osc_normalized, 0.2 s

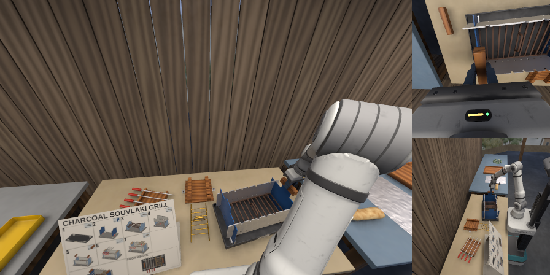R 417 -305 237, 14 3 -99, -15 99 0, 21. Base. Camera 13 142 800, 84 -8 -54, -9 -100 0

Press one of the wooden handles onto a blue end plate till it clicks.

[0.024, -0.021, -0.033, 0.000, 0.000, 0.000, 1.00, 0.000, 0.000, 0.000]
